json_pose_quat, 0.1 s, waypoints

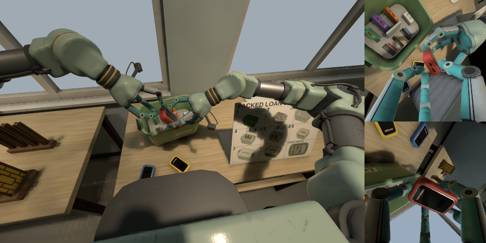R 424 -30 1036, 0 82 -57, -1 57 82, 62, tips 0 -37 146, 36 21 146, -34 19 146. L 425 38 1092, 0 -57 -82, 0 -82 57, 24, tips 0 40 146, 9 -5 146, -9 -5 147. Base. Head -9 49. Camera 104 -12 1393, 65 -10 -76, -15 -99 0
{"right": {"position": [0.424, -0.030, 1.036], "rotation": [0.002, -0.007, 0.885, 0.466], "gripper": 0.062, "thumb": [0.000, -0.037, 0.146], "index": [0.036, 0.021, 0.146], "middle": [-0.034, 0.019, 0.146]}, "left": {"position": [0.425, 0.038, 1.092], "rotation": [0.301, 0.954, 0.001, 0.002], "gripper": 0.024, "thumb": [0.000, 0.040, 0.146], "index": [0.009, -0.005, 0.146], "middle": [-0.009, -0.005, 0.147]}, "base": [0.000, 0.000, 0.000], "head": [-0.150, 0.851]}

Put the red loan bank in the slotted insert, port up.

{"right": {"position": [0.423, -0.030, 1.036], "rotation": [0.004, -0.010, 0.886, 0.464], "gripper": 0.048, "thumb": [0.000, -0.022, 0.142], "index": [0.011, 0.011, 0.139], "middle": [-0.009, 0.010, 0.138]}, "left": {"position": [0.426, 0.036, 1.091], "thumb": [0.000, 0.039, 0.146]}, "head": [-0.139, 0.849]}
